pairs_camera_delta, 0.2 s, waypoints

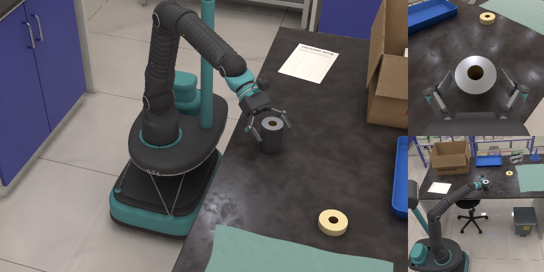R 195 0 1608, 49 84 -23, -83 36 -43, 96. Camera 1082, 1 -77 -64

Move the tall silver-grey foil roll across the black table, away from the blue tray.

position x=-10 y=-24 z=-1
